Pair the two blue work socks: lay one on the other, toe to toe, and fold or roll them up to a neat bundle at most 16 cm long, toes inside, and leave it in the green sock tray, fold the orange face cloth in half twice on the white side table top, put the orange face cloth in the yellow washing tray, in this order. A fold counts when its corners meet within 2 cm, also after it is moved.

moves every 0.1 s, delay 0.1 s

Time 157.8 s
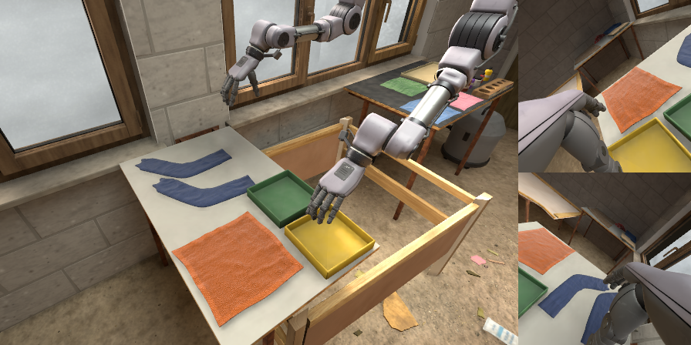C538 R491610495500600500419500441096t515488623i526605624m505606625r484606622l460602603e582557546 L551638392500600501581500558096t515512623i526395624m505394625r484394622l460398603e631544434

hold
R501500500t500503501i500497501m500496500r500496500l501497501 L499496496499500502500
R502499501t500507501i499493501m500493500r501493500l501495503 L497489489496501505500
R504498503t500510501i499490501m500490500r501490500l502493503 L495479479493501509500
R505498504t500511500i499490500m500489500r501490500l501494503 L494470472490501512500
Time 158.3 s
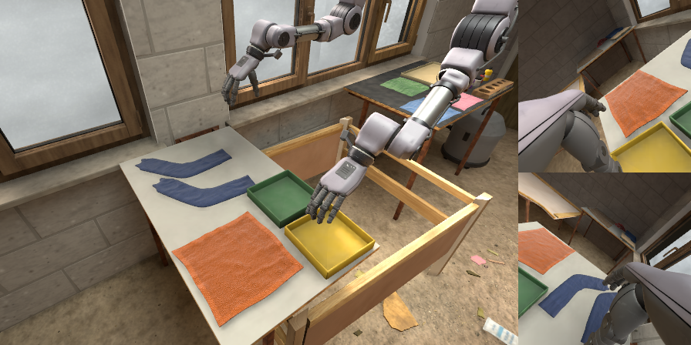C538 R492609495500600500419500441089t515495624i525598626m505599625r485599622l461597606e582558547 L549634387492600495581509557096t515512623i526395624m505394625r484394622l460398603e634546435

R507498505t500510500i499490500m500489500r501490500l501495502 L496464468487500513500
R509497506t500510500i499490500m500489500r501490500l501494502 L499461468486499513500
R510496507t500511500i499490500m500489500r501489500l502492502 L503458470486499513500
R512496509500500501500t500512500i499490500m500489500r501489500l502491501 L507455470485498512500
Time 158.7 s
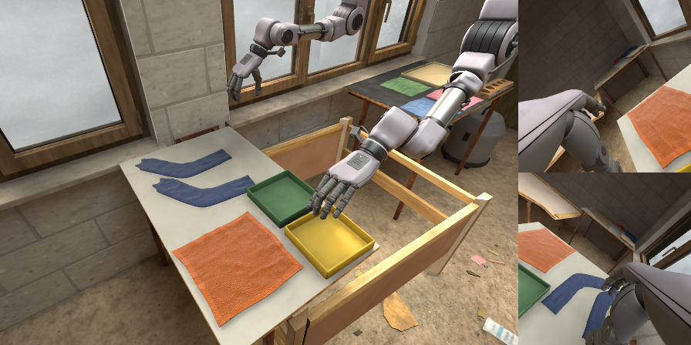C538 R494608497500600500419500441066t515506624i524586626m505587625r486588622l463590608e585558548 L547620375476595479578531554096t515512623i526395624m505394625r484394622l460398603e640548435

R512496508t500501500i500498500m500497500r501494500l502492501 L510459474486497511500
R510497507t500511499i500495499m500497499r500495500l502492500 L510466480489496508500e515507505
R508496507499500500500t500499500i500498500m500498500r500499500l500498500 L510470483491496507500e510506508
R509496508t500503500i500495500m500495500r500496500l501497500 L513469484491495506500e511506508
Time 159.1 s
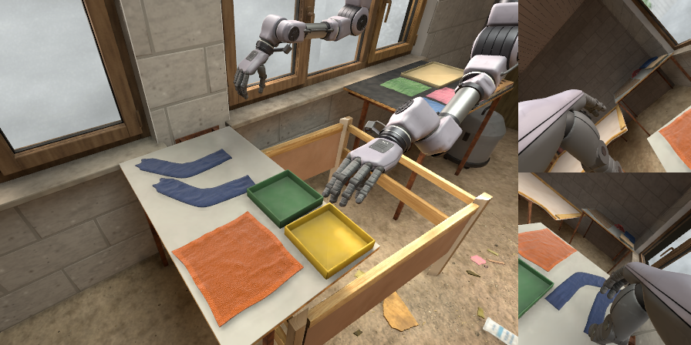C538 R499606501499600499419499441047t515517624i523578625m505579625r486578622l465579609e591560553 L551601363464585460569553550096t515512623i526395624m505394625r484394622l460398603e649552437

R512496509t500503500i500498500m500499500l501497500 L519463482489493507500e517507508
R514495509t501521496i499490498m500496499 L526458480488491507500
R514495509500500501500t500501500i500499500m500498500 L531459482489490506500
R514494510t500505500i500496500m500497500 L536461485491489505500
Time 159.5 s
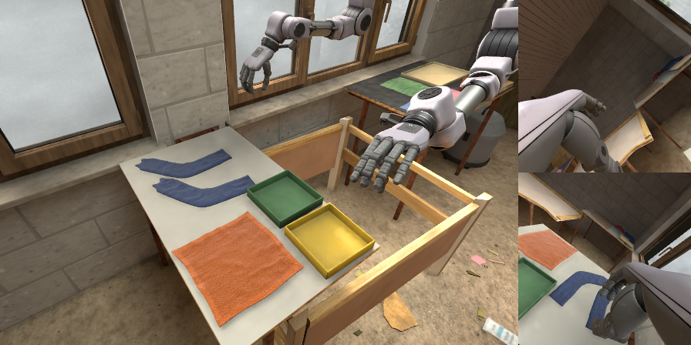C538 R504604504499600499419498441032t516527623i523572624m505576625r487576622l466576609e595560556 L560587355462575446559565548096t515512623i526395624m505394625r484394622l460398603e655554439

R514495510t499491502i500504501m500500501 L538467489494489503500
R514495510 L539472493497489502500
R514495510 L540479498500490500500
R514495510499500500500 L538488503503491499500
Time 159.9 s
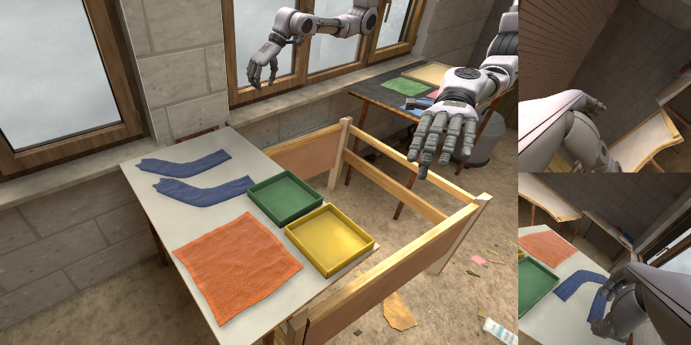C538 R510602509498600499419497441040t515520625i523575625m505575625r487575622l466576609e601561560 L576573351468569436548570552096t515512623i526395624m505394625r484394622l460398603e665557444

R514495510 L536495508505493497500
R514495510500500501500 L532501514508495495500
R514495510 L528507520511498494500
R514495510 L523511528513502494500
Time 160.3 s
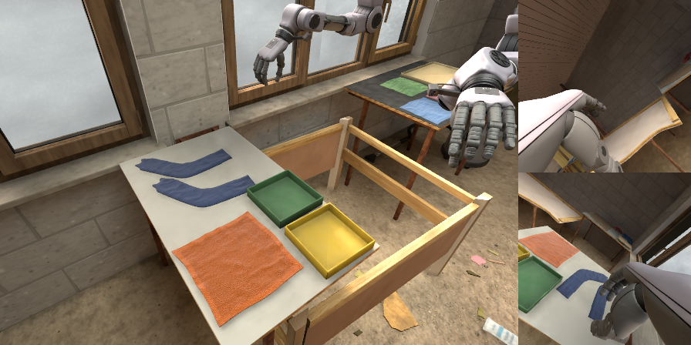C538 R517600513497600498419496441042t515519625i523575625m505575626r487575622l466576609e609560565 L592573357477579442548560564096t515512623i526395624m505394625r484394622l460398603e676558452

R513495510 L517514533514506494500
R513494510499500500500 L512514538514509494500
R513495510 L508513541513511494500
R512495509 L504511544513513495500
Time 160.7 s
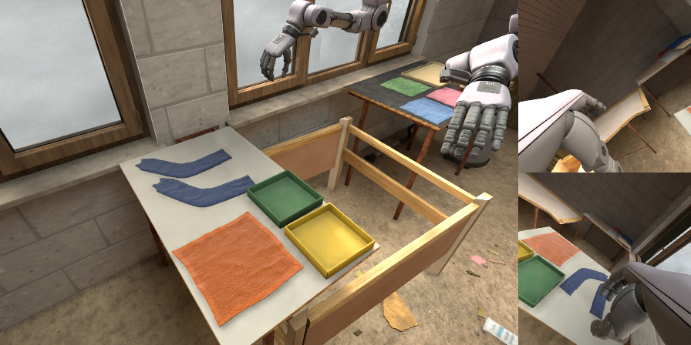C538 R522598517497600497419496441042t515519625i523575625m505575626r487575622l466576609e613560568 L598578370479589459558545568096t515512623i526395624m505394625r484394622l460398603e682559458

R511496507500500501500 L501508543512515496500
R509496506 L499505544511516497500
R508498506 L499503545509517498500
R505498505 L498501541508516499500
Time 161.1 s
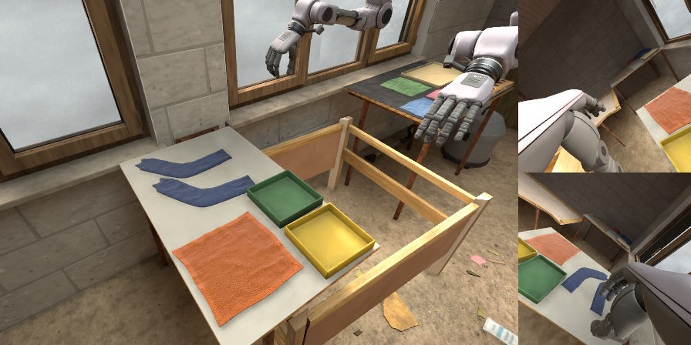C538 R526596520496600497419495441042t515519625i523575625m505575626r487575622l466576609e619558572 L599582390477595479575531559096t515512623i526395624m505394625r484394622l460398603e688558465

R505499503 L498500532506513500500
R503499502 L498499520504509500500
L499499510
hold
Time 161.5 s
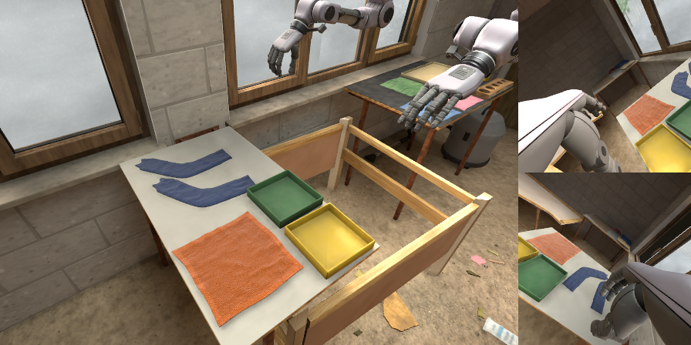C538 R528595522496600497419495441042t515519625i523575625m505575626r487575622l466576609e621558573 L598582403475596490584526547096t515512623i526395624m505394625r484394622l460398603e691558470

hold
hold
hold
hold
B505503499
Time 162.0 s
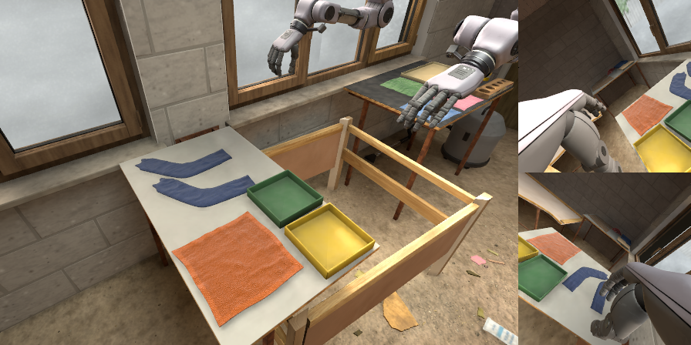C538 R528595522496600497419495441042t515519625i523575625m505575626r487575622l466576609e621558573 L598582403475596490584526548096t515512623i526395624m505394625r484394622l460398603e691557469

B514508496
B525514494
B535520491
B544524489
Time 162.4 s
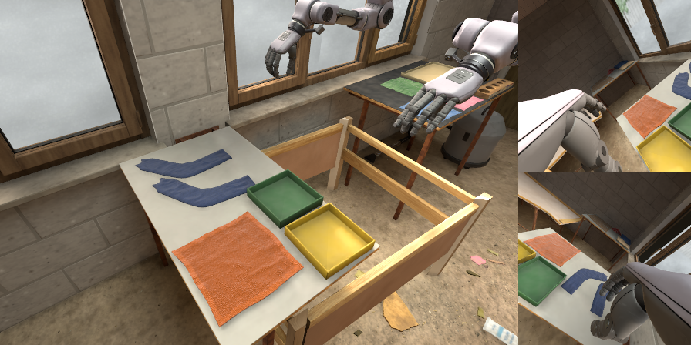C538 R525595516496600497418495442042t515519625i523575625m505575626r487575622l466576609e619558568 L593582396475596490584526547096t515512623i526395624m505394625r484394622l460398603e688557464

B551528487
B556531486
B558533485
R500500499 B558532485
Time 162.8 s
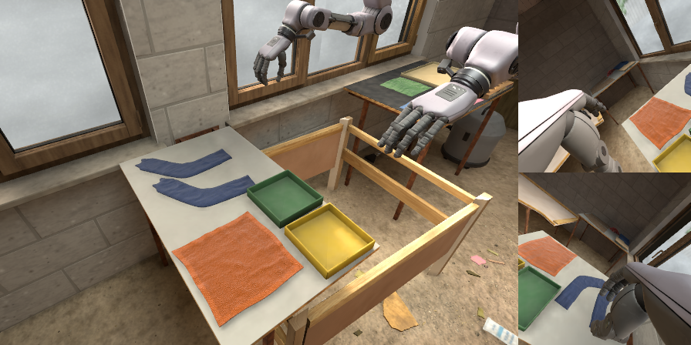C538 R512595495495600497416495446042t515519625i523575625m505575626r487575622l466576609e608558542 L575582373475596491586526543096t515512623i526395624m505394625r484394622l460398603e672558434

B557531486
B553529487
B544525489
B537521490
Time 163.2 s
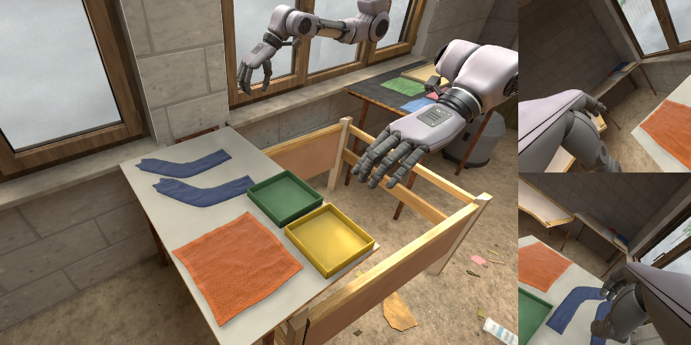C538 R500595477495600498414495449042t515519625i523575625m505575626r487575622l466576609e597558520 L558582352475596492588526540096t515512623i526395624m505394625r484394622l460398603e657558410

B528516492
B518510495
hold
hold
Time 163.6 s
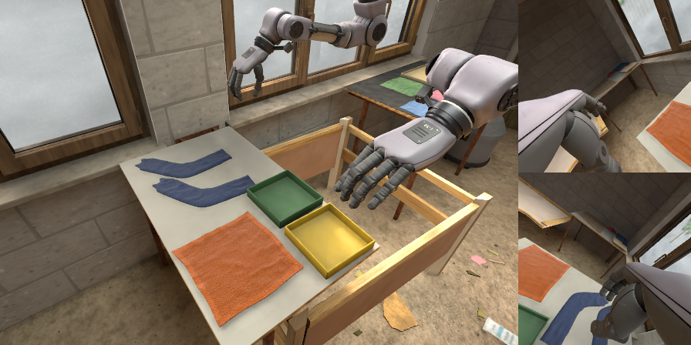C538 R495595470495600498413495451042t515519625i523575625m505575626r487575622l466576609e593558512 L551582345475596493589526538096t515512623i526395624m505394625r484394622l460398603e652558401

hold
hold
hold
hold
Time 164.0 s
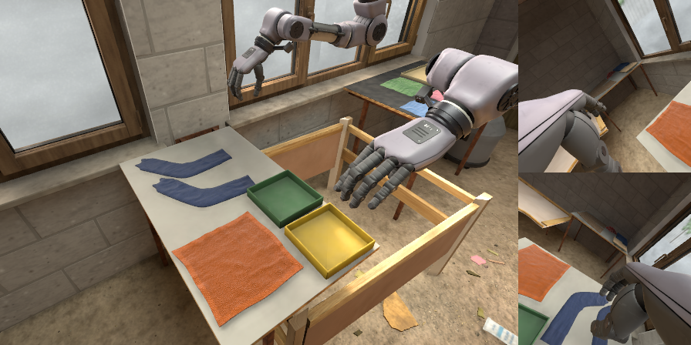C538 R496595471495600498413495451042t515519625i523575625m505575626r487575622l466576609e594558512 L552582345474596493589526538096t515512623i526395624m505394625r484394622l460398603e652557401

hold
R500502500 L500502500
R500506500e500506500 L500506500e500506500
R500512500e500513500 L500512500e500513500
R500516500e500518500 L500516500e500517499
R500519500e500520500 L500519500e500519500
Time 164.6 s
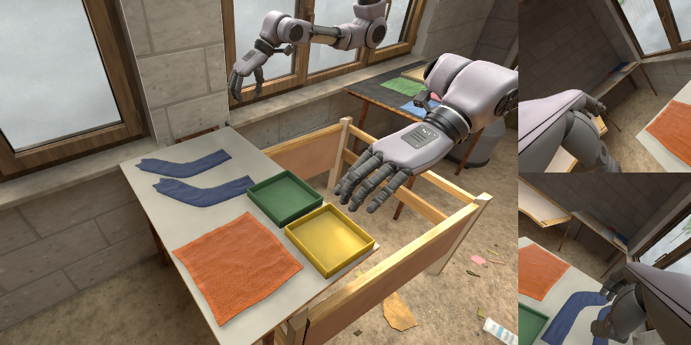C538 R496599471495600498413495451042t515519625i523575625m505575626r487575622l466576609e593562512 L552585345474596493589526538096t515512623i526395624m505394625r484394622l460398603e652562401

R500523500e500521500 L500523500e500521501
R500527500e501521500 L500527500e500522502
R500524500e500521500 L500525500e500521501
R500520500e500520500 L500520500e500520500
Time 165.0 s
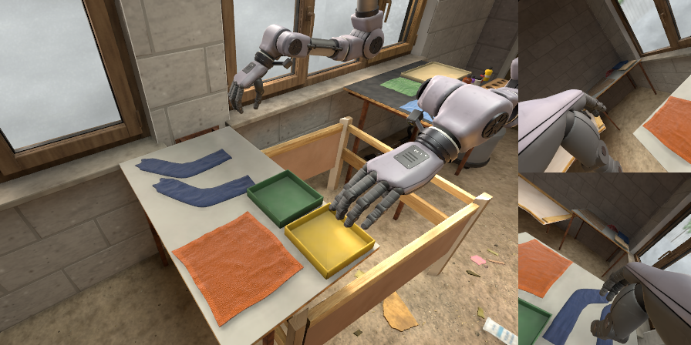C538 R496608471495600498413495451042t515519625i523575625m505575626r487575622l466576609e594569512 L552594345475596493589526538096t515512623i526395624m505394625r484394622l460398603e652569401

R500520500e500521500 L500520500e500521500
R500521500e500521500 L500521500e500521500
R500522500e500521500 L500521500e500521500
R500520500e500521500 L500520500e500521500
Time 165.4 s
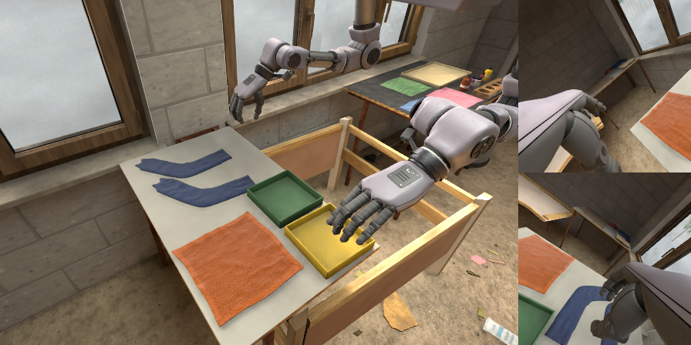C538 R496617471495600498413495451042t515519625i523575625m505575626r487575622l466576609e594578512 L552603345475596493589526538096t515512623i526395624m505394625r484394622l460398603e652578401

R500521500e500522500 L500521500e500522500
R500522500e500521500 L500521500e500521500
R500522500e500521500 L500521500e500521500
R500520500e500521500 L500521500e500521500
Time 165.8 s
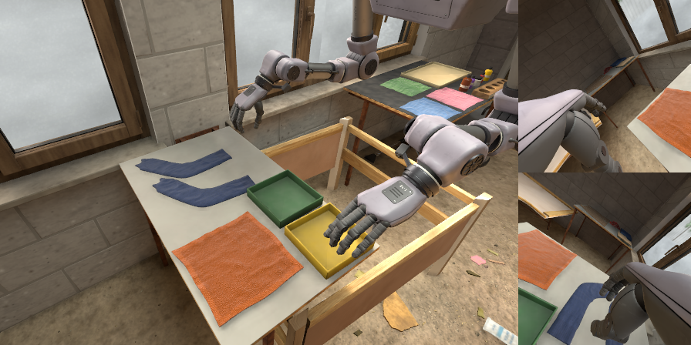C538 R496626471495600498413495451042t515519625i523575625m505575626r487575622l466576609e594587512 L552612345474596493589526538096t515512623i526395624m505394625r484394622l460398603e652586401

R500520500e500521500 L500521500e500521500
R500520500e500521500 L500520500e500521500
R500521500e500521500 L500521500e500521500
R500520500e500521500 L500520500e500521500
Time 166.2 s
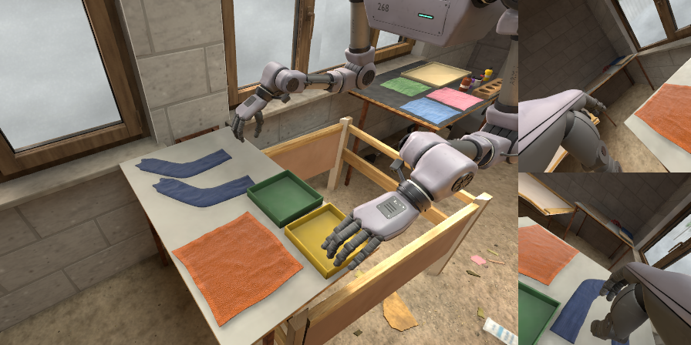C538 R496636471495600498413495451042t515519625i523575625m505575626r487575622l466576609e594598512 L552622345474596493589526538096t515512623i526395624m505394625r484394622l460398603e652598401

R500521500e500521500 L500521500e500521500
R500520500e500521500 L500520500e500521500
R500522500e500521500 L500521500e500521500
R500521500e500521500 L500521500e500521500
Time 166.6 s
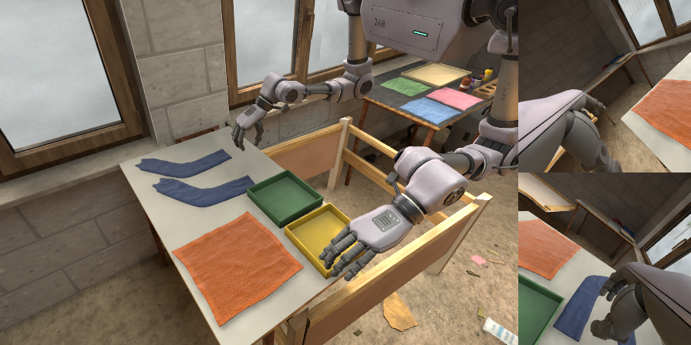C538 R496644471495600498413495451042t515519625i523575625m505575626r487575622l466576609e594605512 L552630345474596493589526538096t515512623i526395624m505394625r484394622l460398603e652604401

R500520500e500521500 L500520500e500521500
R500520500e500521500 L500521500e500521500
R500521500e500521500 L500521500e500521500
R500521500e500521500 L500521500e500521500
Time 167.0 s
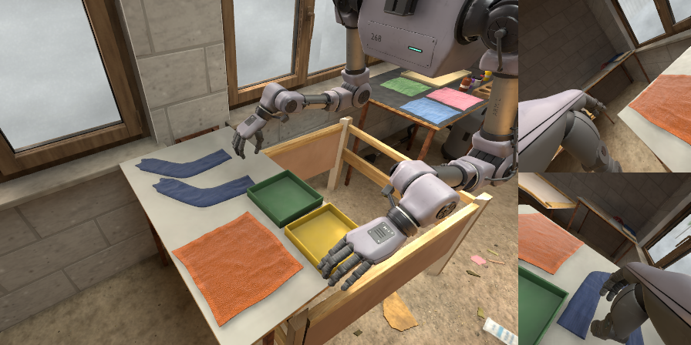C538 R496654471495600498413495451042t515519625i523575625m505575626r487575622l466576609e594616512 L552640345474596493589526538096t515512623i526395624m505394625r484394622l460398603e652616401

R500519500e500521500 L500518500e500521499
R500514500e499521500 L500514500e500521498
R500509500e499515500 L500509500e500515498
R500504500 L500505500
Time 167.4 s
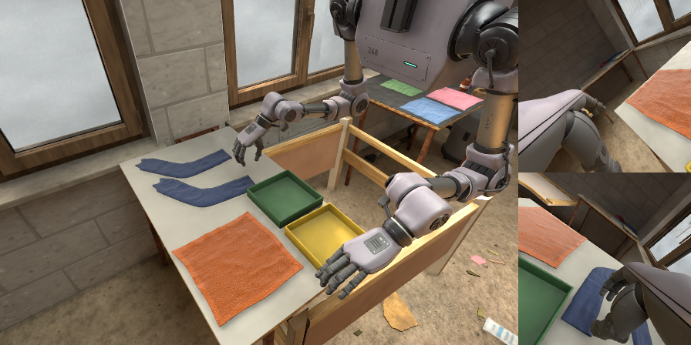C538 R496661471495600498413495451042t515519625i523575625m505575626r487575622l466576609e594623512 L552647345474596493589526538096t515512623i526395624m505394625r484394622l460398603e652622401

hold
hold
hold
R500501500
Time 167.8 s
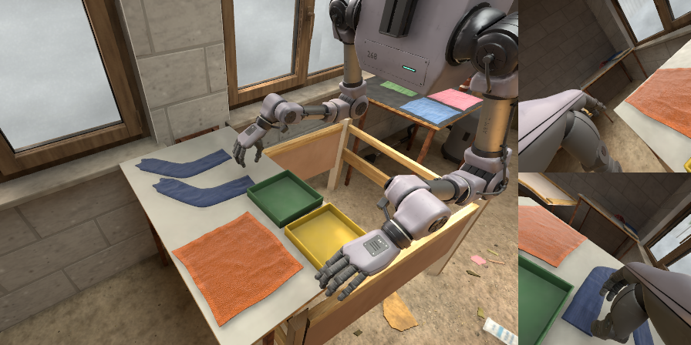C538 R496662471495600498413495451042t515519625i523575625m505575626r487575622l466576609e593624512 L552648345474596493589526538096t515512623i526395624m505394625r484394622l460398603e652624401

hold
R500507500
R499516499
R498528498
R498537498
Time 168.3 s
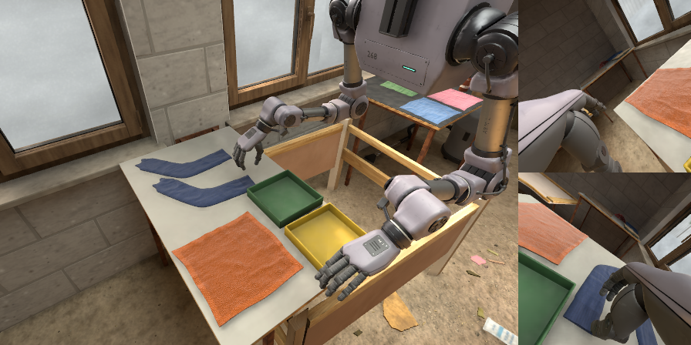C538 R495668470496600498413495451042t515519625i523575625m505575626r487575622l466576609e593624512 L552648345474596493589526538096t515512623i526395624m505394625r484394622l460398603e652624401

R499537499
R499533500
R499524500
R500517500
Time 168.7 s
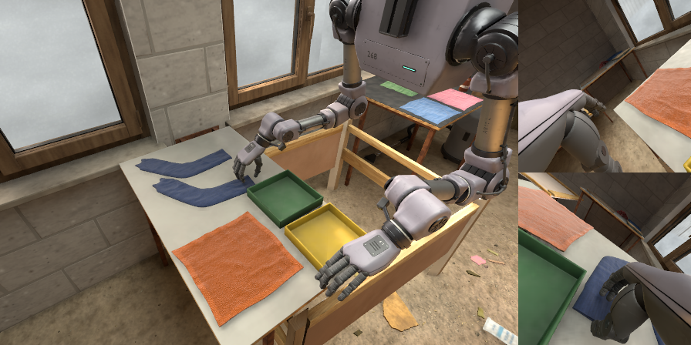C538 R495681470496600498413495451042t515519625i523575625m505575626r487575622l466576609e593624511 L552648345475596493589526538096t515512623i526395624m505394625r484394622l460398603e652624401

R501509500
hold
R500501500
hold
Rt501499500
R500503500
R500505499499499500500t501502500i500499500m500499500r500499500l500499500
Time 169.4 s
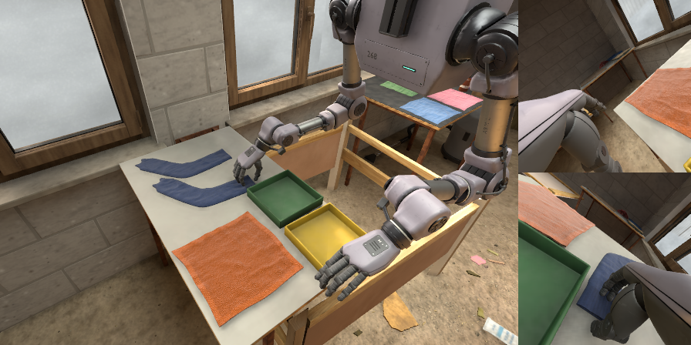C538 R495684470495600498413495451042t515518625i523575625m505575626r487575622l466576609e592624511 L552648345474596493589526538096t515512623i526395624m505394625r484394622l460398603e652624401

Rt500502500r500496500l501496500
R500505499t501513498i500494499m500497499r501494500l501494500
Rt502524495i499489498m500494498
R499505498t503535489i499484496m500491497
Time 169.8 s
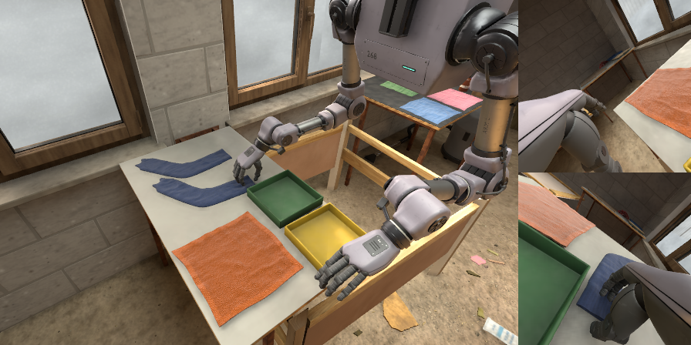C538 R494684470496600497413495450038t515520624i523572625m505573625r487571622l467571609e591625511 L552648345474596493589526538096t515512623i526395624m505394625r484394622l460398603e652624401

R497504498t503531489i499485496m500491498r500497500l501497500
R498502498t503525488i499484495m500490498r500495500l501495500
R499501499t502515493i499487496m500491499r501494500l501494500
R499501499t502515493i499486496m500492499r501494500l501494500
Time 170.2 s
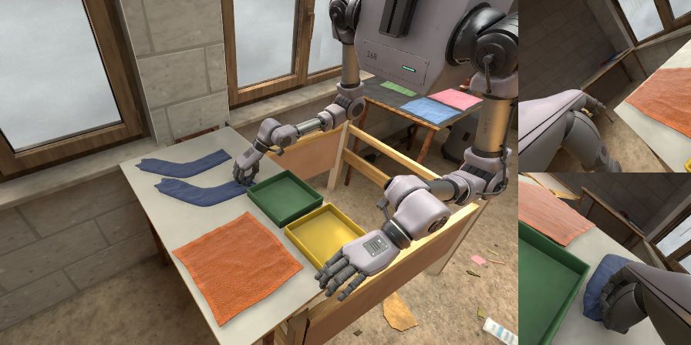C538 R493685469495600497414495450000t516549616i522561623m505562622r488566622l468567609e590625511 L552648345474596493589526538096t515512623i526395624m505394625r484394622l460398603e652624401

R498501499t503515493i499484495m500493499r500495500l501495500
R498502499t503517491i499483494m500493498r500495500l501496500
R498502499t504518491i499482494m500492498r500496500l501496500
R499502498t504519490i498481493m500492497r500496500l501497500
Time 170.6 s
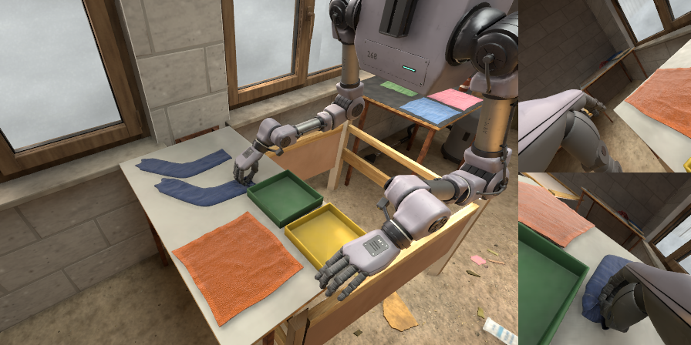C538 R492685469495600497414494450000t516550617i522560624m505559623r488559622l469561609e590625511 L552648345474596493589526538096t515512623i526395624m505394625r484394622l460398603e652624401

R499502498m500491497l501497500
R499503499t504521489i498480492m500490497r500497500l501497500
R499503499t504521488m500490496
Ri498480491m500490496r500498500
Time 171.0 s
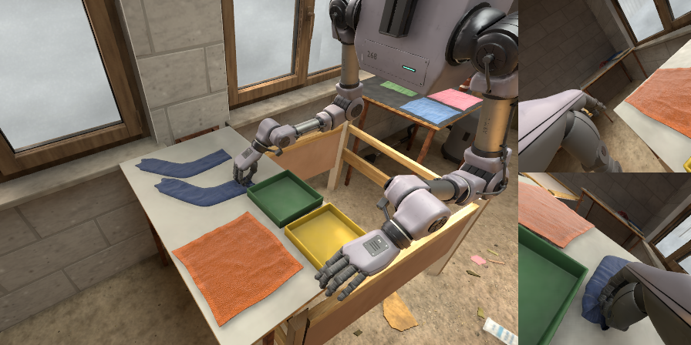C538 R492684468495600497414494450000t515550618i521559625m505558624r488556622l470557609e589625510 L552648345474596493589526538096t515512623i526395624m505394625r484394622l460398603e652624401

R500499499t505522487i498480491m500489496r500498500l500498500
R498493499
R495485497
R493478496t505523487i498479491m500488495r500499500l500499500
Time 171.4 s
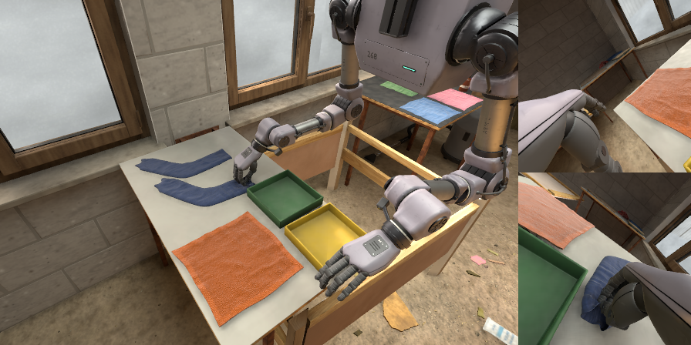C538 R491683468496600497414495450000t515551618i521558625m505558625r489554622l470555609e588625510 L552648345475596493589526538096t515512623i526395624m505394625r484394622l460398603e652624401

R494478496
R496482497r500499500l500499500
R498489498t505523486i498478490m500487494r500498500l500499500
Rm500486494l500499500
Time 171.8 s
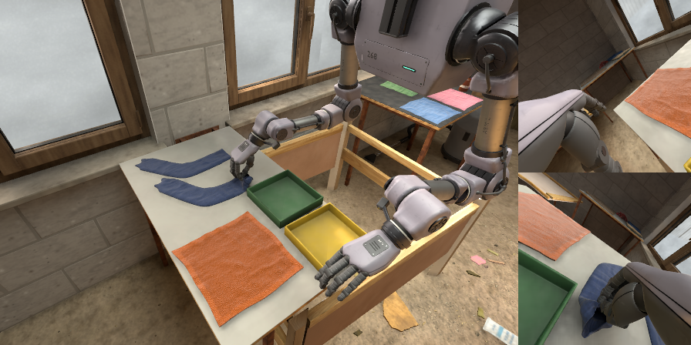C538 R489674466495600497414495450000t514551619i521558625m505559626r489553622l471554609e587626509 L552648345474596493589526538096t515512623i526395624m505394625r484394622l460398603e652624401

Rt505524485l500499500
Ri498478490
R499500501i498478490l500499500
R496495504
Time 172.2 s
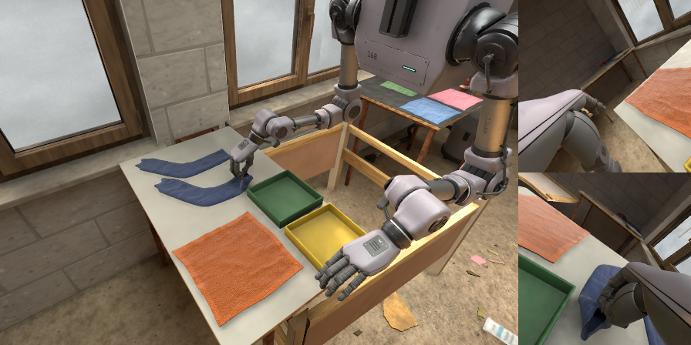C538 R489674466496600497414495450000t514551619i521557625m505558626r489551622l471553609e587626509 L552648345474596493589526538096t515512623i526395624m505394625r484394622l460398603e652624401

R493488508500499500500t506525485r500499499
R487480516500497500500i498478490
R481473523500495500500m500486493l500499500
R476472529501495500500i498477489
